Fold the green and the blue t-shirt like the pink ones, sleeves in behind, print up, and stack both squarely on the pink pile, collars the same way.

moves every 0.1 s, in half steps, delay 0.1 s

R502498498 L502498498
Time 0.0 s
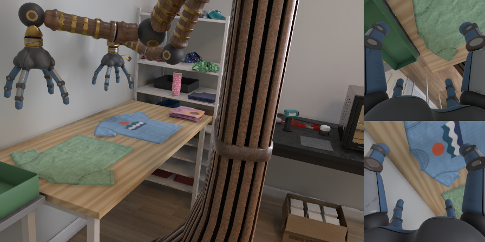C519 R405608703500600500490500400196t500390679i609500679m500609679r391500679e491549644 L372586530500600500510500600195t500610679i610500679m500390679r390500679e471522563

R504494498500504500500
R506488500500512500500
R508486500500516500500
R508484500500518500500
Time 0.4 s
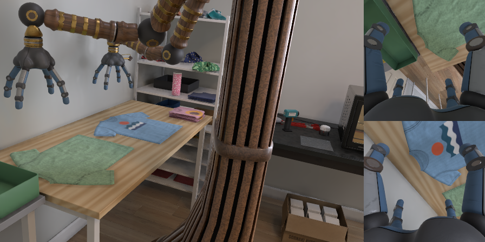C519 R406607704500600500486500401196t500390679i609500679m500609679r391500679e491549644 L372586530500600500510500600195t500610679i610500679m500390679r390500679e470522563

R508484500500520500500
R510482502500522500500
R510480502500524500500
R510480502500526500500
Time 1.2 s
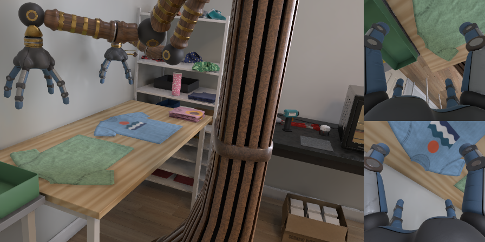C519 R410599706500600500449500414196t500390679i609500679m500609679r391500679e491550644 L372586530500600500510500600195t500610679i610500679m500390679r390500679e470522563

R512476502500530500500
R512476502500532498500
R514476504500534498500
R512474504500532500500
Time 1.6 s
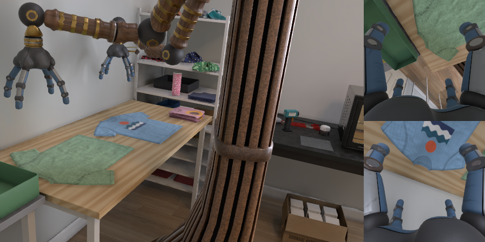C519 R412594707500600500429500429196t500390679i609500679m500609679r391500679e491550643 L372586530500600500510500600195t500610679i610500679m500390679r390500679e470522563

R514474504500532500500
R514474504500534500500
R514472504500536500500
R514472504500536500500
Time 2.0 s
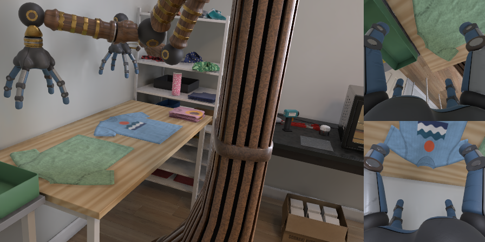C519 R414589708500600500413500450196t500390679i609500679m500609679r391500679e491550643 L372586530500600500510500600195t500610679i610500679m500390679r390500679e470522563

R510476502500528500500e502496516
R506484500500518500500e518494534
R506490502500512500500e525492542
R506492500500510500500e527492544
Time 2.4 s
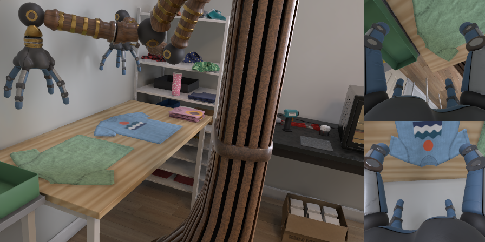C519 R416585709500600500405500468196t500390679i609500679m500609679r391500679e493549646 L372586530500600500510500600195t500610679i610500679m500390679r390500679e470522563

R508492498500508500500e525490542
R508490500500510500500e522490536
R506490500498510500500e518490534
R508484500498518500500e523486544 L502500496
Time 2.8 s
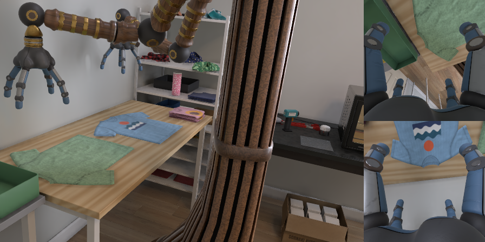C519 R417583710500600501403501476196t500390679i609500679m500609679r391500679e499548654 L372586530500600500510500600195t500610679i610500679m500390679r390500679e470522563

R510476502500528502500e533478556
R514474504500534502500e535476558
R516474504498536500500e531474556
R516474504498534500500e525474552
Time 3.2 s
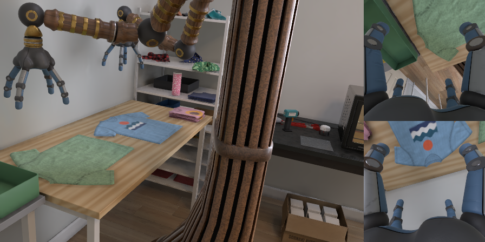C519 R419580710500600501400500494196t500390679i609500679m500609679r391500679e506544664 L372586530500600500510500600195t500610679i610500679m500390679r390500679e470522563

R514472504498534500500e521474546
R512474502498534500500e519476542
R512474504500532500500e517476540
R514474504500532502500e518476536
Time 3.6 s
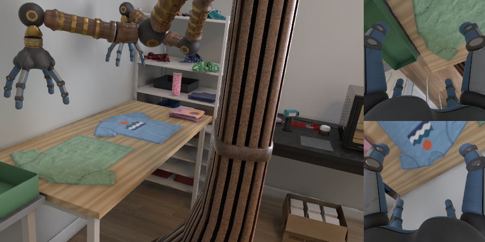C519 R422574712501600500403501524196t500390679i609500679m500609679r391500679e512540674 L372586530500600500510500600195t500610679i610500679m500390679r390500679e470522563

R514474502498530502500e516476532
R512476504498530500500e512476530
R512478504500528500500e510478530
R510478502500528500500e510480528
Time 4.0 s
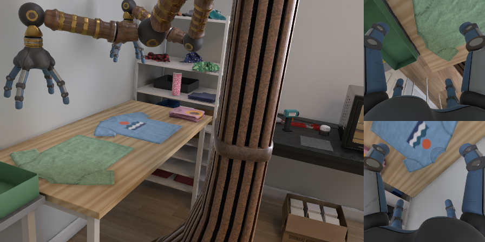C519 R424569713500600500412500547196t500390679i609500679m500609679r391500679e516535680 L372586530500600500510500600195t500610679i610500679m500390679r390500679e470522563

R510478500498526500500e508480524
R512480502498524500500e508480522
R512482502500524500500e508482520
R510482502500522500500e506482520
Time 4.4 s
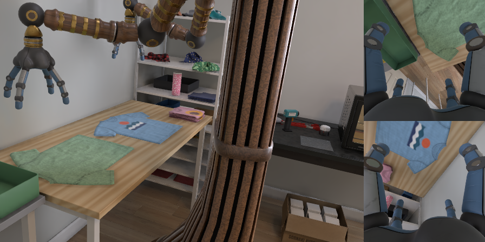C519 R426565714501600500423500564196t500390679i609500679m500609679r391500679e519531685 L372586530500600500510500600195t500610679i610500679m500390679r390500679e470522563

R508482502500520500500e506484518
R508484500500518500500e504486516
R508486500500516500500e504486514
R506490498500512500500e502490510
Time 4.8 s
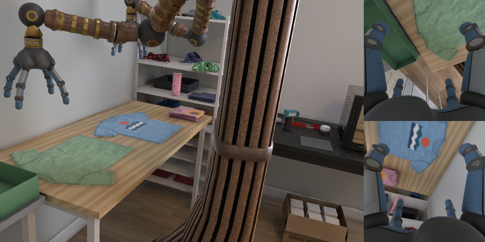C519 R427562715501600500433500574196t500390679i609500679m500609679r391500679e521529688 L372586530500600500510500600195t500610679i610500679m500390679r390500679e470522563

hold
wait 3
R502496498
R504494496
hold
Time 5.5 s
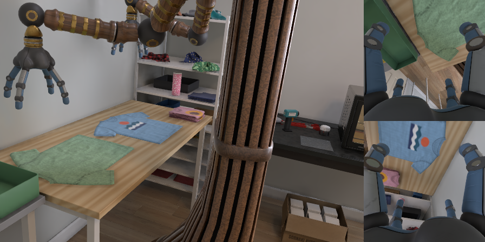C519 R428561715501600500437500577196t500390679i609500679m500609679r391500679e522527689 L372586530500600500510500600195t500610679i610500679m500390679r390500679e470522563

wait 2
Li503500499r497500499
Li514500494r486500494
Li520500491r480500491
Li524500487r476500487
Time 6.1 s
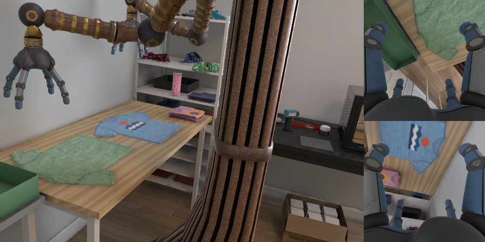C519 R428561715501600500437500577196t500390679i609500679m500609679r391500679e522528689 L372586530500600500510500600195t500610679i613500678m500390679r387500678e470522563

Li517500489r483500489
Li516500488r484500488
Li512500491r488500491
hold
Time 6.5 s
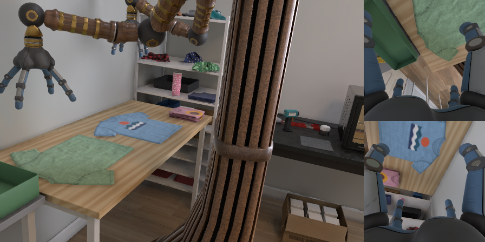C519 R428561715501600500437500577196t500390679i609500679m500609679r391500679e522528689 L372586530500600500510500600195t500610679i637500664m500390679r363500664e470522563

hold
Ri504500499r496500499
Ri514500494r486500494
Ri521500489r479500489
Ri524500486r476500486
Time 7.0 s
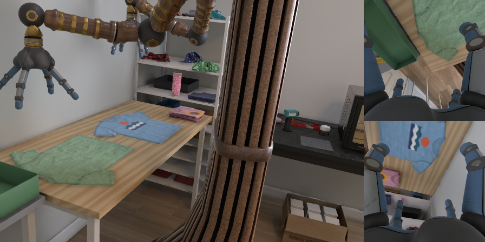C519 R428561715501600500437500577196t500390679i614500678m500609679r386500678e522527689 L372586530500600500510500600195t500610679i646500658m500390679r354500658e470522563

Ri519500488r481500488
Ri513500491r487500491
Ri509500494r491500493
Ri507500495r493500495
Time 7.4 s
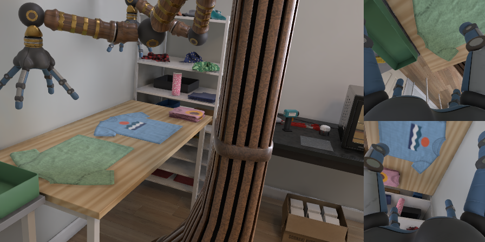C519 R428561715501600500437500577196t500390679i638500663m500609679r362500663e522528689 L372586530500600500510500600195t500610679i646500658m500390679r354500658e470522563

Rt500501500i505500496m500499500r494500496 Lt500499500m500501500
R500498492t500507500m500494500e500494506 L502498500500504500500t500493500m500507500
R496500486t500512500m500488500e500490510 L500498502500510500500t500488500m500512500
R494502482500502502500t500511500m500489500e500490510 L498498504500514500500t500489500m500512500
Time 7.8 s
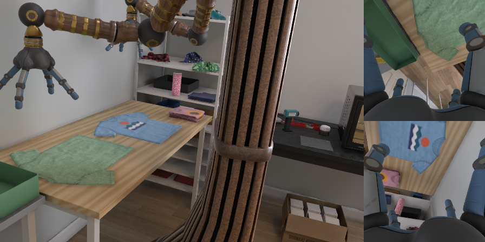C519 R428561714501600500436500577196t500392679i644500659m500608679r354500658e522527690 L372586530500600500511500599195t500608679i646500658m500392679r354500658e470522563

R492504478t500509500m500489500e498490510 L496498506500514500500t500491500m500511500
R492502476500502500500t500506500m500489500e496490510 L496500506502516500500t500494500m500511500
R490502474500502500500t500505500m500489500e494490510 L498500506502518500500t500495500m500511500
R490504474t500505500m500489500e496486512 L496498508500518500500t500495500m500511500
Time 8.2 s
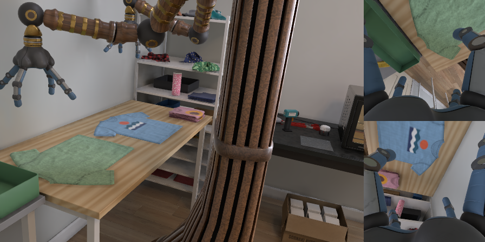C519 R426562710500600500438500578168t500406679i643500660m500593679r355500659e523525692 L371586532500600500522500598167t500594679i646500658m500407679r354500658e470523562

R490504472500502500500t500507500m500489500e498480518 L496496510500520502500t500493500m500511500
R490504472t500508500m500489500e496476522 L496496510500520502500t500492500m500511500
R488504472498502500500t500508500m500489500e496474524 L496498510500520500500t500492500m500512500
R488504470498504502500t500508500m500489500e494474522 L494498510500522500500t500492500m500512500
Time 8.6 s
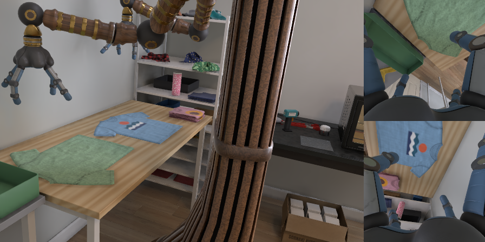C519 R423563705501600501439500579147t500414679i643500660m500580679r355500659e523522695 L369586534500600500536500593146t500586679i646500658m500421679r354500658e470524561

R486504468t500508500m500489500e492474522 L494498508502524500500t500492500m500512500
R486506466500502500500t500508500m500488500e488472522 L494498508502524500500t500492500m500512500
R486506466500502500500t500508500m500488500e486470522 L494498510500524500500t500492500m500512500
R486504466500502500500t500508500m500488500e486470522 L494498512500526500500t500492500m500512500
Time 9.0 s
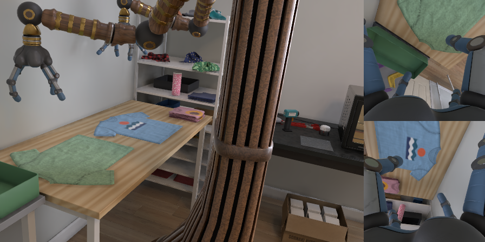C519 R420565698501600500441500580124t500423679i643500660m500567679r355500659e522516700 L367586537500600500553500585122t500577679i646500658m500434679r354500658e469525560

R486506464498504502500t500510500m500487500e484470522 L494498512500526500500t500490500m500512500
R486506464t500511500m500487500e480470520 L494498512502526500500t500489500m500513500
R486506464500502500500t500512500m500487500e476482510 L494496512502526500500t500488500m500513500
R484506462500504500500t500512500m500487500e472500498 L492496512500526502500t500488500m500513500
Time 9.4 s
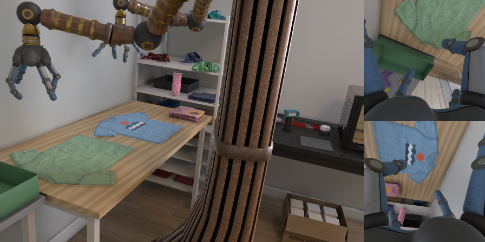C519 R416567691500600500443500582098t500435679i643500660m500552679r356500659e519509704 L365586540501600500569500572097t500565679i646500658m500448679r354500658e467525558

R484506462t500513500m500487500e474510492 L492498512500528502500t500487500m500513500
R484506462498502500500t500513499m500487499e474512490 L492498512502528500500t500487500m500513500
R484506462500504500500t500513499m500492499e472510490 L492498512502528500500t500487500m500506500
R482508462500504502500t500513500m500494500e472510490 L492496514500528500500t500487499m500506499
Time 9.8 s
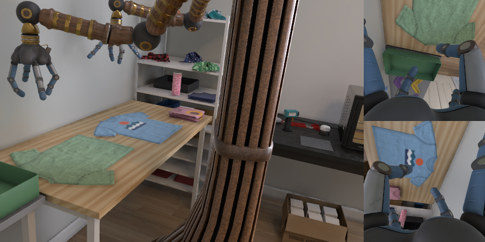C519 R412569683501600500445501583067t500450679i643500660m500537679r356500659e514510703 L363585543500600500583500556066t500550679i646500658m500463679r354500658e466525557

R482508462t500512500m500496500 L494496514500528500500t500487499m500504499
R485506460500502500500t500511500 L494496514500530500500t500493499m500503499
R485506460500504500500t500503498m500493497r499500499 L492498512500530502500t500495498i498500502m500512496r502500502
R483508460500504500500t500501500m500499500 L492498512502528502500t500499500i500500499m500501500r500500499
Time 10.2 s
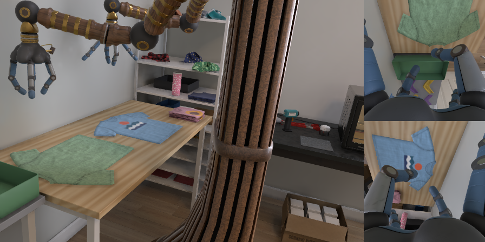C519 R408571675501600500447500585046t500466679i643500660m500531679r356500659e508513701 L361585547501600500593500536045t500534678i646500658m500469679r354500658e464526556

R483508460500504500500t500501500 L492498512502528500500t500497501
R483508460t500507498i501500499m500492497r500500499 L492498514500530500500i501500499r499500499
R484508462500504502500t500514494i497500502m500482491r503500503e472504490 L492498514500530500500t500497501
R485508460t500501501i503500497m500502501r497500497 L494496514502528500500t500494497i502500498m500510496r498500498
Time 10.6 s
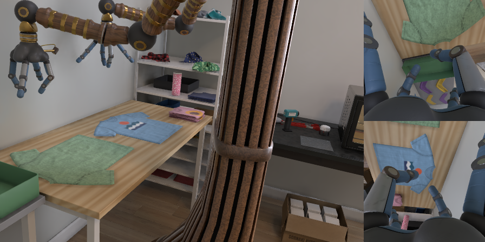C519 R403573667501600500449501586040t500469678i643500661m500528678r357500660e502516697 L359585550500600500599500514041t500532679i642500661m500471678r358500661e463526554

R484506462500502500500t500499501i504500496m500501501r496500496 L494496512502528500500t500499500i504500496m500499501r496500496
R484506462500504500500t500494504i508500493m500512506r495500495 L494498512500528500500m500498501r497500497
R484506462 L492498512500528502500
R484508462500502502500i503500497 L492496512502528502500r495500496
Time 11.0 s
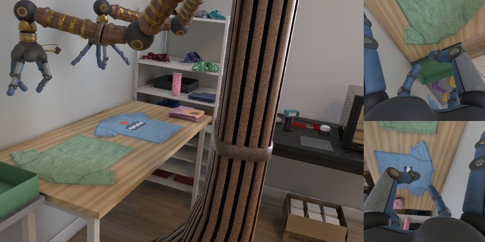C519 R399575659501600500452501588033t500472678i640500662m500524677r356500659e496517695 L357585554501600500600499491037t500529678i642500661m500473678r358500661e460525553

R484506462500504502500i505500496 L494496512500528500500e484488502
R484506464500504500500m500501500 L494496512500526500500r497500497
R484506464i505500496 L494498514500526500500
R486506466500502500500i504500496e472502486 L494498512500526500500
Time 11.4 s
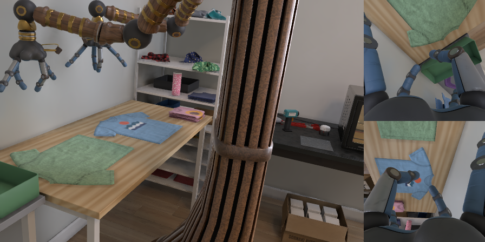C519 R396577652500600500454500589039t500470679i642500661m500529679r354500657e491519691 L355584557500600500596500472040t500530679i643500661m500470679r354500658e459524553

R486506466500504502500i502500498e474500488 L494496510502524500500
R486506466 L494496510502524500500
R488506466500502500500 L494496510500524502500
R488506470500502500500 L494498510500522502500
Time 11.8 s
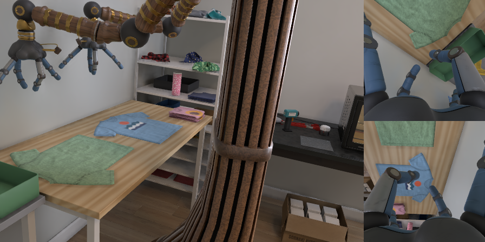C519 R392579644500600500456500590040t500470679i646500657m500530679r354500657e486520688 L352584560501600500588499452040t500530679i643500661m500470679r354500657e456523552

R488506470500504500500 L496498510502522500500
R488504470 L496496508502522500500
R490504472500502502500 L496496508500520500500
R490504472500502502500 L496498510500518500500
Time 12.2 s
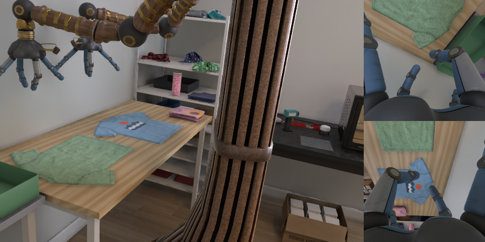C519 R388581637501600500458501591040t500470679i646500657m500530679r354500657e481521684 L351584563500600500578500437040t500530679i643500661m500470679r354500657e455523551

R490504474 L496498508500518500500
R492502476500502500500e478496490 L498498506500518500500
R492502478e478494492 L498496504500516500500
R492502480 L498496504502514502500
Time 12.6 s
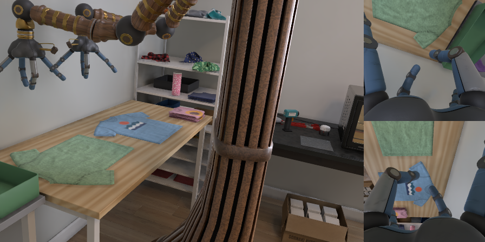C519 R386582632501600500459501591040t500470679i646500657m500530679r354500657e477522681 L349584565501600500568499427040t500530679i643500661m500470679r354500657e453522551

R494502480500502502500 L498498506502514502500
R498502486 L500500504500510500500
L502498500
hold
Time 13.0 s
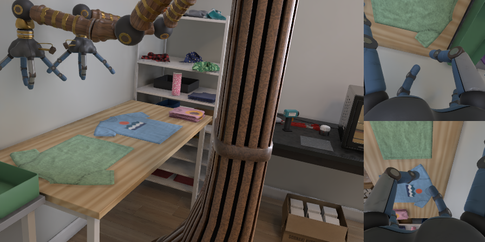C519 R384583629500600500460500592040t500470679i646500657m500530679r354500657e475522679 L348584567500600500560500420040t500530679i643500661m500470679r354500657e452521550

R502498498
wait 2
L504498496
L504496494
hold
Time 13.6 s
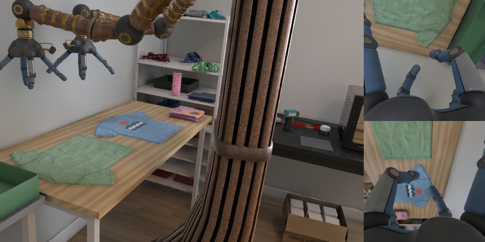C519 R384583629500600500460500592040t500470679i646500657m500530679r354500657e475522679 L348584567500600500560500420040t500530679i643500661m500470679r354500657e452521550

L504498496
hold
hold
hold
R502504498e490502498 L502506498e492496506
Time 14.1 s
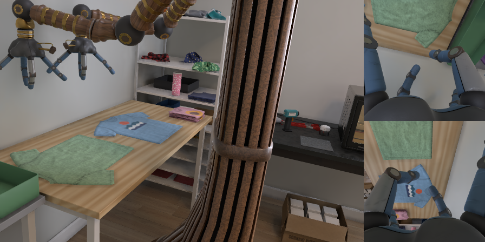C519 R384583629500600500460500592040t500470679i646500657m500530679r354500657e475522679 L349583566500600500560500420040t500530679i643500661m500470679r354500657e452521550

R502516498e490514498 L502516498e492508504
R502528496e492526498 L502526498e492522500
R502536496e494534498 L502536496e492530498
R502544498e494540496 L502544498e492534498
